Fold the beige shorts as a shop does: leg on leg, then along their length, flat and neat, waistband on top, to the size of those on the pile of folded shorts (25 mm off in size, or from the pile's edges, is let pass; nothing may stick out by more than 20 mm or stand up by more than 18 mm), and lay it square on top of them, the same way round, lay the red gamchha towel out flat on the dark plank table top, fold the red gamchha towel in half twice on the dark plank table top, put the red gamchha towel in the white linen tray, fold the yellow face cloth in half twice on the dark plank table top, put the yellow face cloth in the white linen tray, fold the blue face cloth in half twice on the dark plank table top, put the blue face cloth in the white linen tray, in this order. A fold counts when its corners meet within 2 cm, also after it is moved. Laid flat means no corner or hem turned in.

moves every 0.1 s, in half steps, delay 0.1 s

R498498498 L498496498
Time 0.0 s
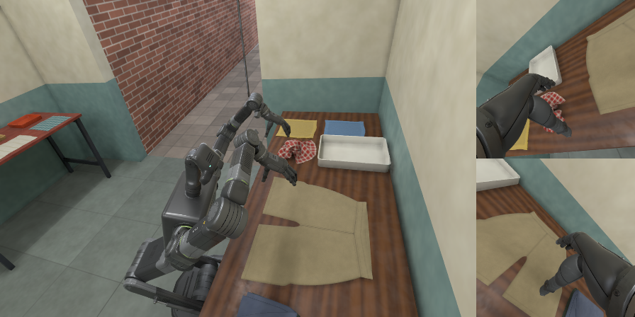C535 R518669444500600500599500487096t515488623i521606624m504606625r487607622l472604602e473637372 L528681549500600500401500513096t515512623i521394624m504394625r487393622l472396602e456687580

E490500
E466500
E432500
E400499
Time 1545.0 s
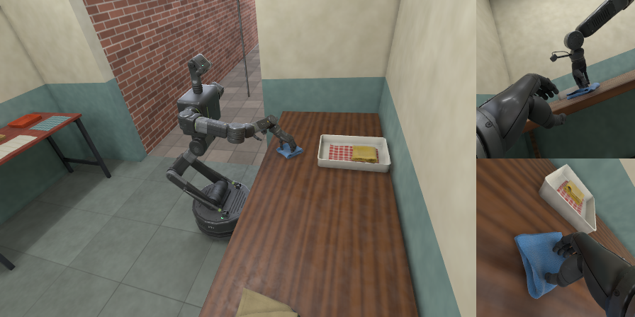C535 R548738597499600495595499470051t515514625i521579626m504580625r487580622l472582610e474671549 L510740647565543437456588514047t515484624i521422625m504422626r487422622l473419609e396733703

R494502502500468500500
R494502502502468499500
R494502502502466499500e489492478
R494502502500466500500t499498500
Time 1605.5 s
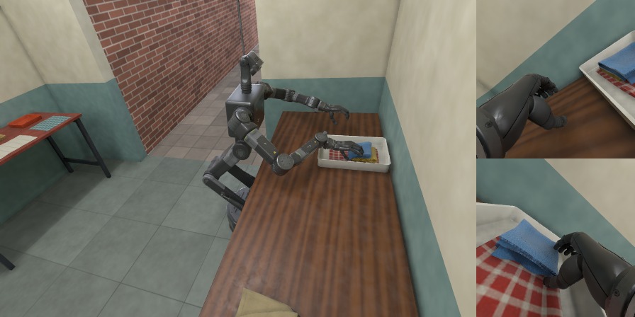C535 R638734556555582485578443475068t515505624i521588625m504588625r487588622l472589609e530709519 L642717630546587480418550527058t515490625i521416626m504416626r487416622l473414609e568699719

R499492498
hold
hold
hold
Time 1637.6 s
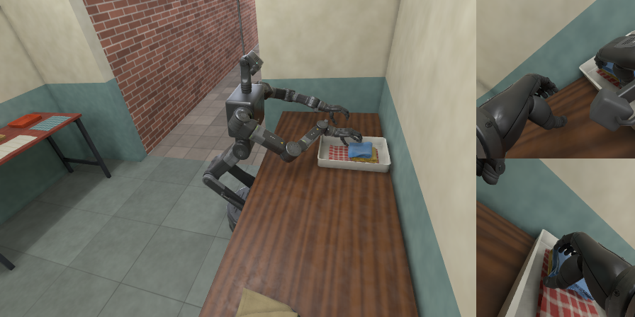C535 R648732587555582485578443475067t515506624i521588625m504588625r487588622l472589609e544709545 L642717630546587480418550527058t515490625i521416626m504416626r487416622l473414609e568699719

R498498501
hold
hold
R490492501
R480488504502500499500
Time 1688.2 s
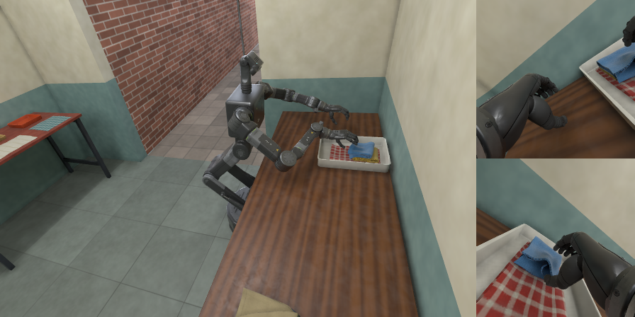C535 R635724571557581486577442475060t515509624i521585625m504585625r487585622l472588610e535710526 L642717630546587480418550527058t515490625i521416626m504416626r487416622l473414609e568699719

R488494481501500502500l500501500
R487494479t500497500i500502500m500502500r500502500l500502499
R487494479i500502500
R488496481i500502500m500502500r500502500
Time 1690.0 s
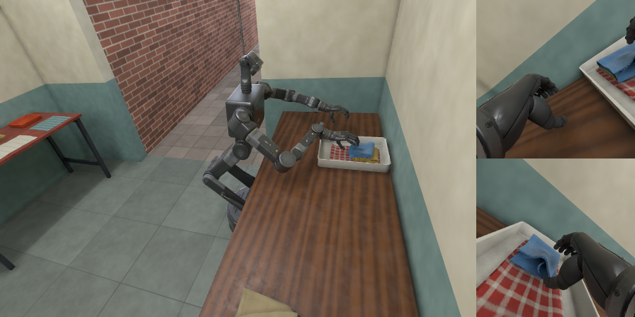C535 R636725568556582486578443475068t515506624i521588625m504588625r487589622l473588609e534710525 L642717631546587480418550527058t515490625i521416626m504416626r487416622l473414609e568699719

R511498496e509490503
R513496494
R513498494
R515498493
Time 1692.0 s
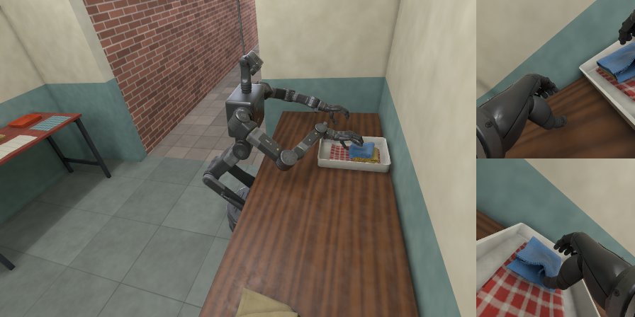C535 R640725568556582486578442475068t515506624i521588625m504588625r487589622l473588609e536709527 L642717630546587480418550527058t515490625i521416626m504416626r487416622l473414609e568699719

R480500504e496500493
R478502503
R479504498
R480508496
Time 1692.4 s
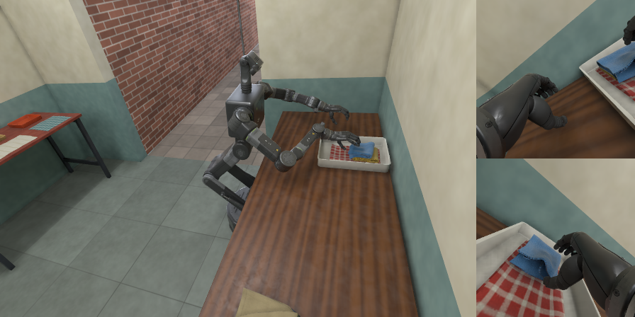C535 R636725568556582486578442475068t515506624i521588625m504588625r487589622l473588609e534709525 L642717631546587480418550527058t515490625i521416626m504416626r487416622l473414609e568699719

R484510495
R486510496
R487512494
R489514491
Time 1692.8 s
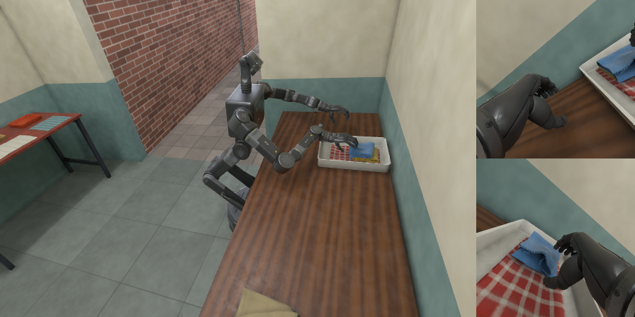C535 R633727568556582486578442475068t515506624i521588625m504588625r487589622l473588609e532711524 L642717630546587480418550527058t515490625i521416626m504416626r487416622l473414609e568699719

R493512492
R496508493
R497504497
hold
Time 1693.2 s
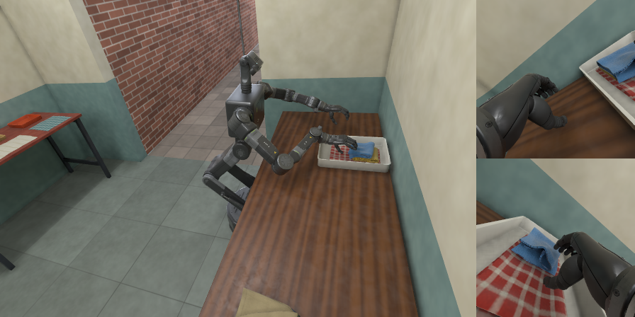C535 R633730566556582486578442475068t515506624i521588625m504588625r487589622l473588609e530712523 L642717630546587480418550527058t515490625i521416626m504416626r487416622l473414609e568699719

hold
R499500498
R501502497
R504506499
R504508501
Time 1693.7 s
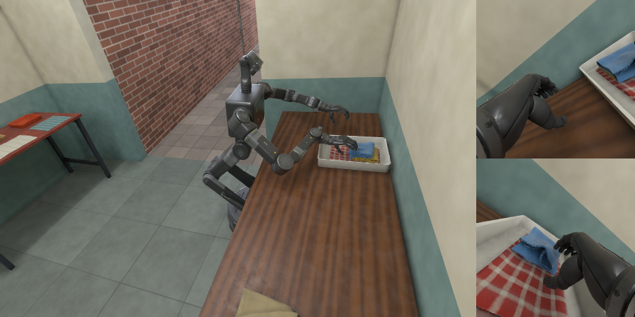C535 R633731566556582486578443475068t515506624i521588625m504588625r487589622l473588609e530712523 L642717630546587480418550527058t515490625i521416626m504416626r487416622l473414609e568699719

R504506501
R506504498500502500500
R507504496
R507502496
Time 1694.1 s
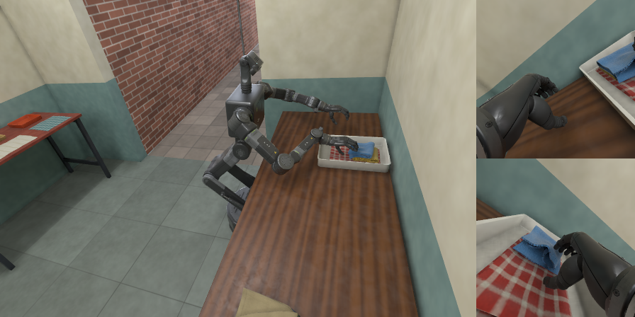C535 R634733566555582485578443474068t515506624i521588625m504588625r487589622l473588609e531713524 L642717631546587480418550527058t515490625i521416626m504416626r487416622l473414609e568699719

R507498496
R509496495500500500500
R509498495
R510498497
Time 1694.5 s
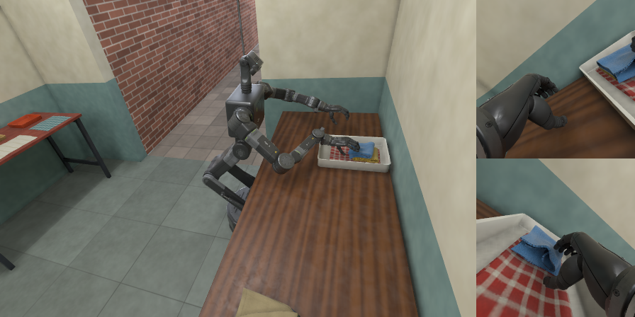C535 R636733566555582485578443474068t515506624i521588625m504588625r487589622l473588609e531712525 L642717630546587480418550527058t515490625i521416626m504416626r487416622l473414609e568699719

R509498495
R509496495
R507494496
R505492496
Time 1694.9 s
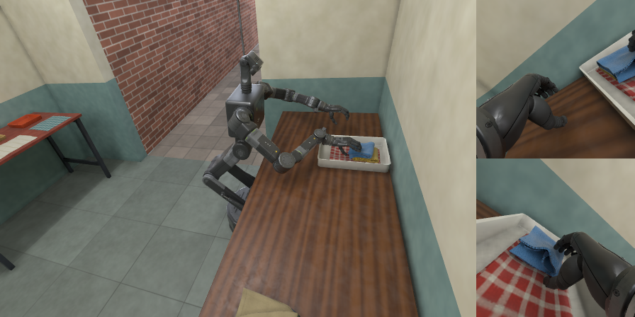C535 R638733565555582485578443474068t515506624i521588625m504588625r487589622l473588609e532712526 L642717630546587480418550527058t515490625i521416626m504416626r487416622l473414609e568699719

R503490497e507488496
R503488497e507488496
R503486495
R501488497
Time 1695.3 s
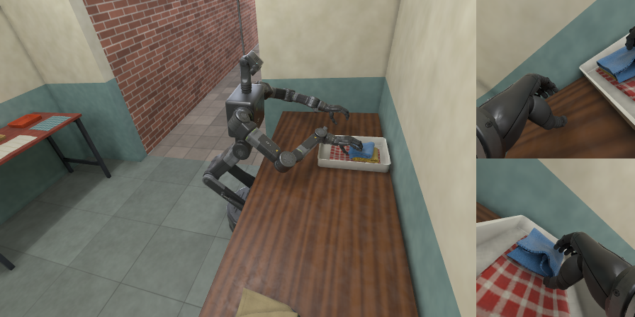C535 R640731565555582485578443474068t515506624i521588625m504588625r487589622l473588609e534710525 L642717630546587480418550527058t515490625i521416626m504416626r487416622l473414609e568699719

R501486497
R501488497
R501488497
R503490497
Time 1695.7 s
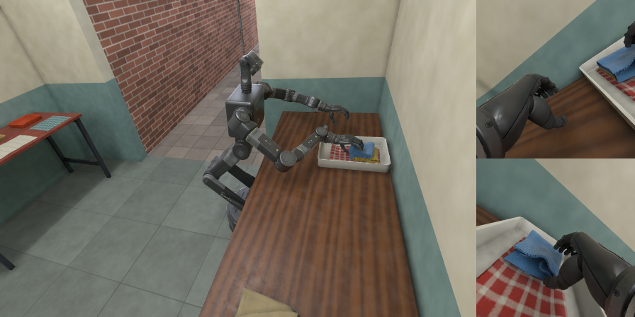C535 R640729564555582485578443474068t515506624i521588625m504588625r487589622l473588609e534709525 L642717630546587480418550527058t515490625i521416626m504416626r487416622l473414609e568699719

R503490497
R503492497
hold
hold
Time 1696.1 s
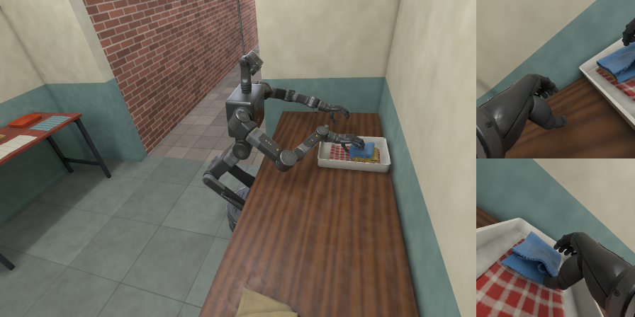C535 R641728564555582485578443474068t515506624i521588625m504588625r487589622l473588609e535708525 L642717630546587480418550527058t515490625i521416626m504416626r487416622l473414609e568699719

hold
R498500501
R499502503500498500500
R501504504
R503502503
R505500503
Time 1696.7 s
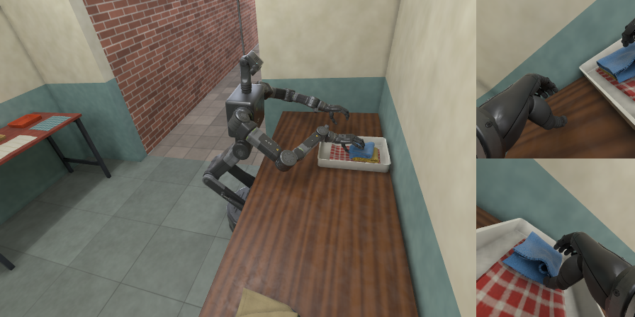C535 R642729564555582486578443475068t515506624i521588625m504588625r487589622l473588609e535709526 L642717630546587480418550527058t515490625i521416626m504416626r487416622l473414609e568699719

R506496500
R508494499
R510492497
R507492496
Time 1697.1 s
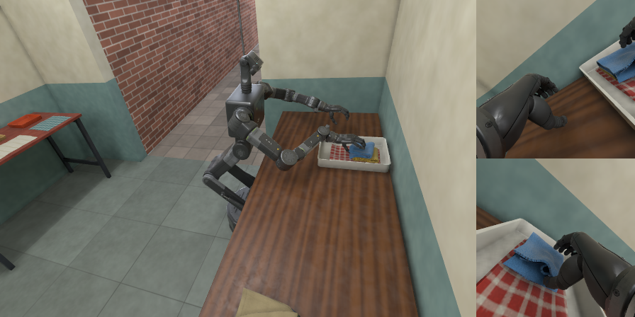C535 R643729565555582486578443475068t515506624i521588625m504588625r487589622l473588609e536708527 L642717631546587480418550527058t515490625i521416626m504416626r487416622l473414609e568699719

R504492494
R503490495
R500488494
R498490492
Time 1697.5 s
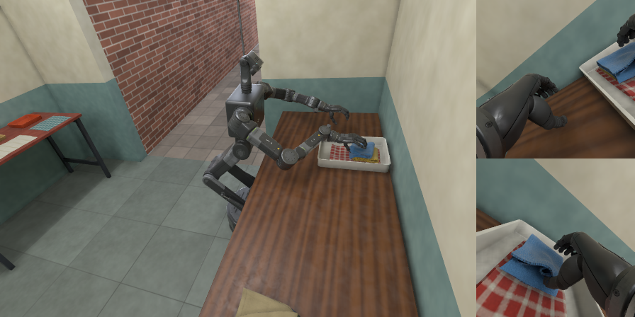C535 R645728564555582486578443475068t515506624i521588625m504588625r487589622l473588609e537707527 L642717630546587480418550527058t515490625i521416626m504416626r487416622l473414609e568699719

R498494492
R496496493
R495496491
R494498489
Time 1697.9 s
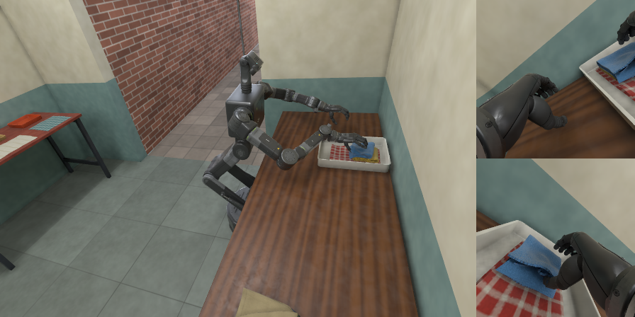C535 R645726563555582486578443475068t515506624i521588625m504588625r487589622l473588609e537707526 L642717630546587480418550527058t515490625i521416626m504416626r487416622l473414609e568699719

R494498489
R495498491
R494498489
R494498487
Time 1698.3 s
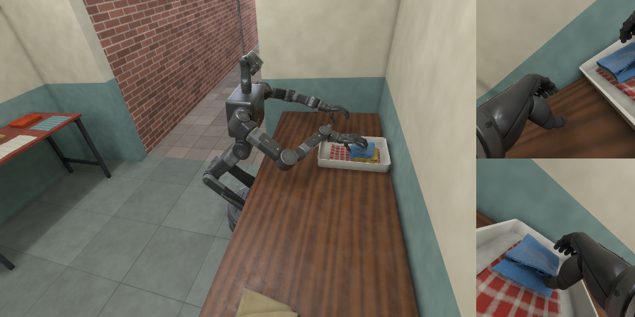C535 R644726561555582486578443475068t515506624i521588625m504588625r487589622l473588609e536707525 L642717630546587480418550527058t515490625i521416626m504416626r487416622l473414609e568699719

R494498487
R494496489
R495498491
hold
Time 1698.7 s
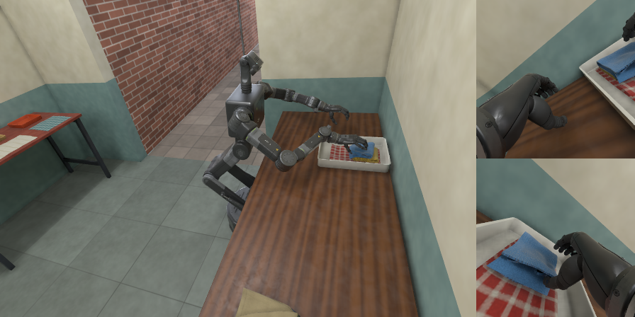C535 R644726559555582486578443475068t515506624i521588625m504588625r487589622l473588609e535707523 L642717630546587480418550527058t515490625i521416626m504416626r487416622l473414609e568699719

hold
hold
R496500499
R491502499
R485504500499500498500
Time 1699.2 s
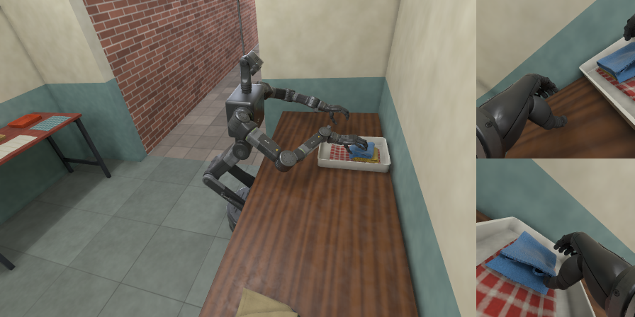C535 R643727559555582486578443475068t515506624i521588625m504588625r487589622l473588609e534707523 L642717631546587480418550527058t515490625i521416626m504416626r487416622l473414609e568699719

R484504501e493502492
R480504504
R478502505
R479500507
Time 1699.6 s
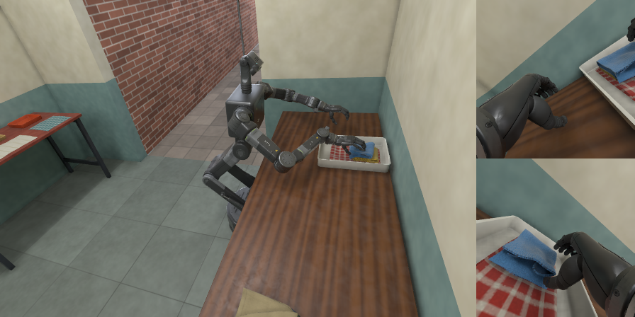C535 R641728559556582485578442475068t515506624i521588625m504588625r487589622l473588609e533708522 L642717630546587480418550527058t515490625i521416626m504416626r487416622l473414609e568699719

R481498506
R484498509
R487496512
R491496518
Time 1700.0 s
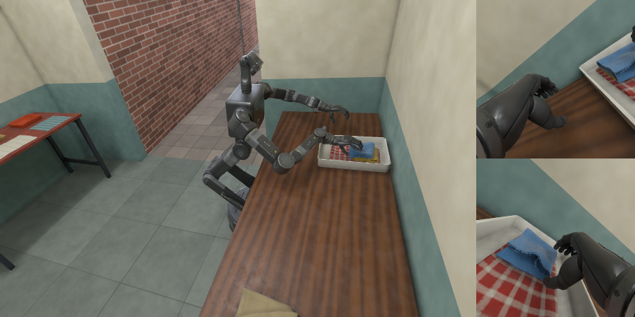C535 R637728561556582485578442475068t515506624i521588625m504588625r487589622l473588609e531709521 L642717630546587480418550527058t515490625i521416626m504416626r487416622l473414609e568699719

R494496521
R498496521
R502496518
R503496516
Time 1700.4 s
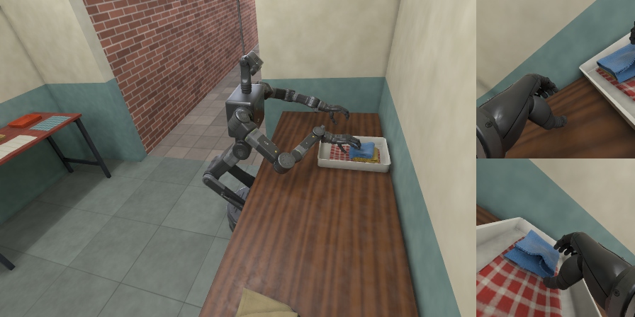C535 R636728565556582485578442475068t515506624i521588625m504588625r487589622l473588609e532710523 L642717631546587480418550527058t515490625i521416626m504416626r487416622l473414609e568699719

R503496516
R503496516
R503498516
R504498518
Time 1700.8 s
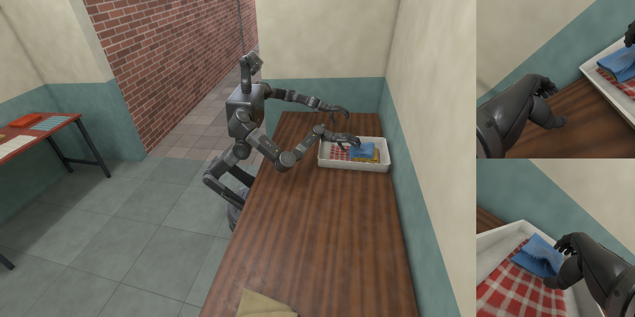C535 R637727568556582486578442475068t515506624i521588625m504588625r487589622l473588609e534710526 L642717630546587480418550527058t515490625i521416626m504416626r487416622l473414609e568699719

R504496520e513494515
R504496520
R505498515
R502498514
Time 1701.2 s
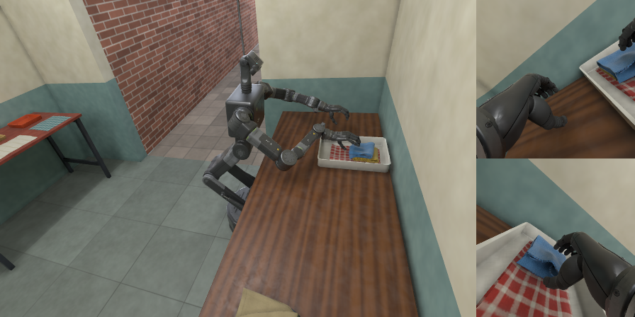C535 R639727572556582485578442475068t515506624i521588625m504588625r487589622l473588609e536710529 L642717631546587480418550527058t515490625i521416626m504416626r487416622l473414609e568699719

R501498510
R500496506
R499498503
hold
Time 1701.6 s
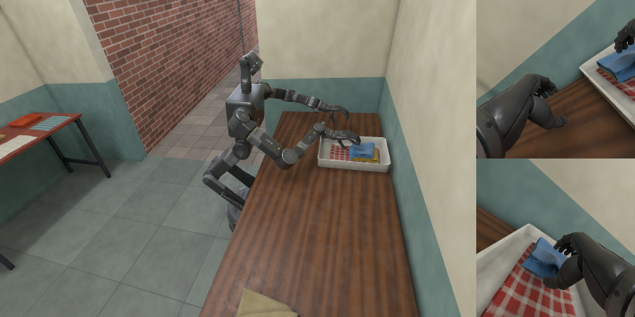C535 R639727574556582485578442475068t515506624i521588625m504588625r487589622l473588609e537710531 L642717631546587480418550527058t515490625i521416626m504416626r487416622l473414609e568699719

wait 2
R497500499t500501500i500499500m500499500r500499500l500501500
R497500499499500498500
R497500499
R497500499499500498500m500499500
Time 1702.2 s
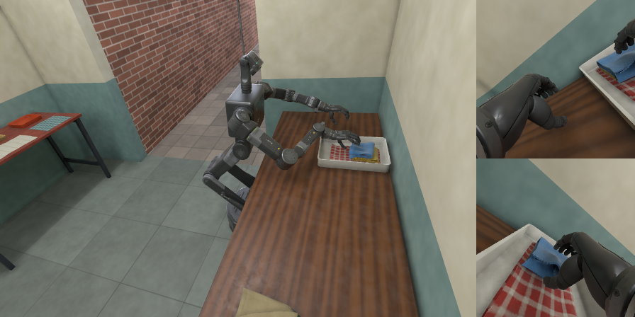C535 R639728574556581485577442475067t515506624i521587625m504588625r487588622l473589609e537710531 L642717630546587480418550527058t515490625i521416626m504416626r487416622l473414609e568699719

R497500499501500496500t500502500i500499500m500500501r500499500l500499500
R497500499m500499500l499500500
R498500501r500498500l500499500
R498500501499500498500i500499500m500498500
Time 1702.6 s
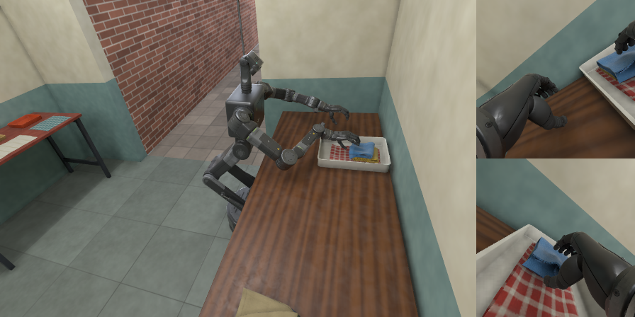C535 R640728574558580485576440475064t515508624i521587625m504587625r487587622l472589609e536711531 L642717630546587480418550527058t515490625i521416626m504416626r487416622l473414609e568699719

Rt500501500i500498500m500498500l500499500
R497500499499500496500
R497500499t500502500m500499500r500499500l500499500
R497502499i500499500
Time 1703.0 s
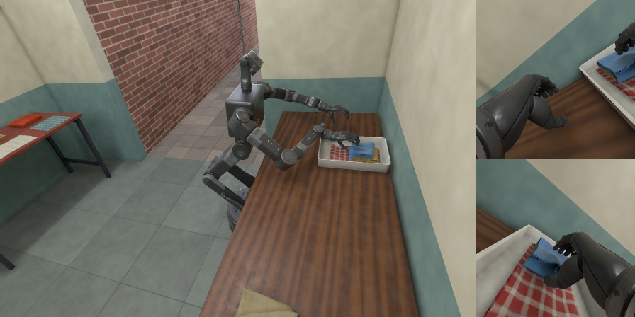C535 R640729575559579485575439476062t515508624i521585625m504585625r487586622l472587609e536711531 L642717631546587480418550527058t515490625i521416626m504416626r487416622l473414609e568699719

R500500500499500498500r500498500l500499500
Ri500499500m500499500
R498500501499500498500t500501500m500499500l500499500
R497500499499500498500t500506500i500497500m500499500r500499500
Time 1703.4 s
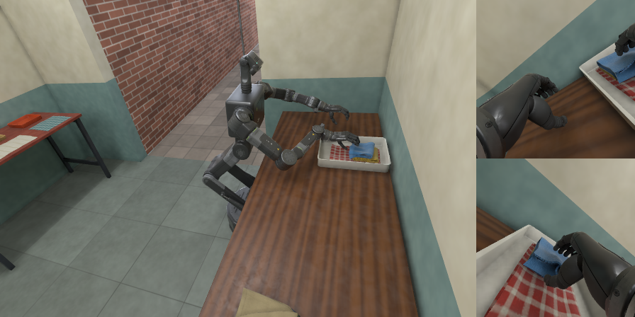C535 R640729575560579484575438476060t515510624i521584625m504584625r487584622l472586609e536712532 L642717631546587480418550527058t515490625i521416626m504416626r487416622l473414609e568699719

R497500499499500498500t500502500i500498500m500498500r500499500l500499500
R497498499499500498500
R497498499499500498500r500499500l500499500
R497498499499500496500m500499500
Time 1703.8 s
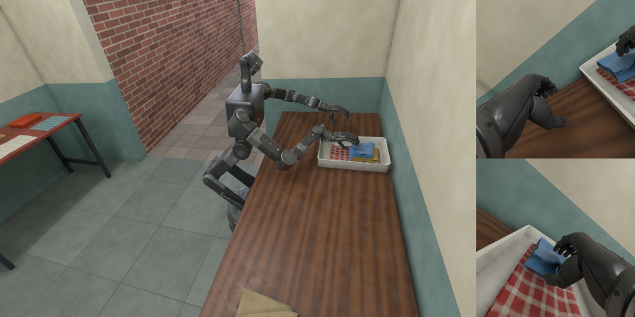C535 R640729575561578484574437476055t515512624i521582625m504582625r487583622l473585609e536712532 L642717630546587480418550527058t515490625i521416626m504416626r487416622l473414609e568699719

Rt500500501r500498500l500499500
R499500498t500505500i500497500m500499500
R500500500499500498500t500502500i500498500m500498500r500498500l500499500
Rt500504500i500498500
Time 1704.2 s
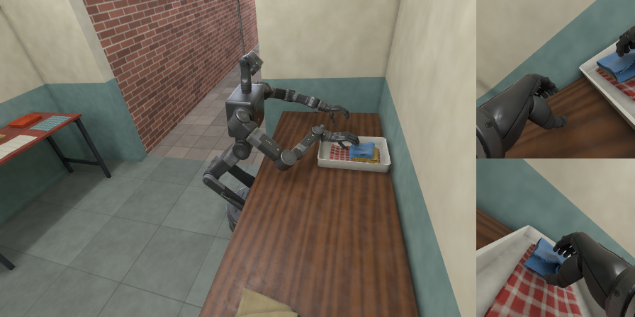C535 R640730575562577484573436476052t515514624i521580625m504581625r487581622l473583609e535713532 L642717630546587480418550527058t515490625i521416626m504416626r487416622l473414609e568699719

Rt500499500m500499500l500499500
R497498499501500497500m500499500
R499498498t499500500r500499500l500499500
R499498498499500498500t499500500i500499500m500499500
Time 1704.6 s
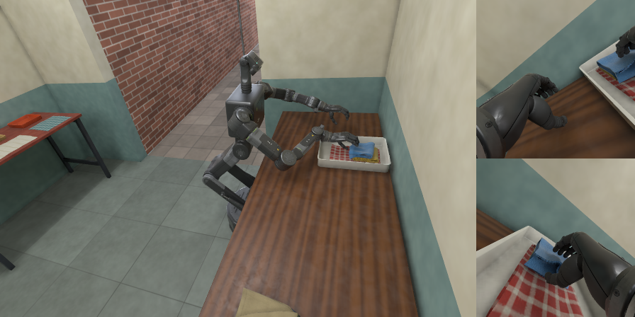C535 R640730575563576484572435476050t515514624i521580625m504580625r487580622l473582609e535713532 L642717631546587480418550527058t515490625i521416626m504416626r487416622l473414609e568699719

R499498498499500498500t500500501i501500500r500498500l500499500
R497498499499500498500t501505500i500498500m500499500l500499500
R497500499499500498500t500502500m500498500
R499498498499500498500t500504499i500497500l500499500
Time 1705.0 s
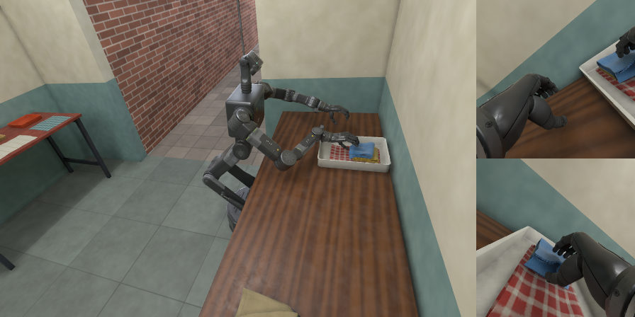C535 R640730575564575483572434477047t515517625i521578625m504579625r487579622l473581609e535713532 L642717630546587480418550527058t515490625i521416626m504416626r487416622l473414609e568699719

R499498498499500498500t500500499i500500501m500499500r500499500l500498500
Rt500499500i500499500m500499500
R499498498499500498500t500499501r500498500
R501498497m500499500l500499500
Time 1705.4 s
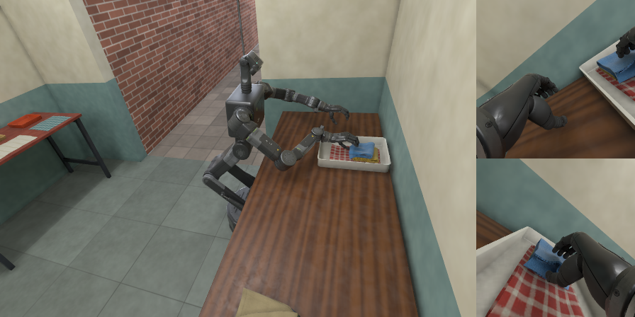C535 R641730575564575483571433477045t515517624i521577626m504577625r487578622l472579609e535713532 L642717630546587480418550527058t515490625i521416626m504416626r487416622l473414609e568699719

R503498497499500498500r500498500l500499500
R506498498t500505499i500497500m500498500l500499500
R505498496499500498500t500502500i500498500l500499500
R507496496t500505499i500498500l500499500
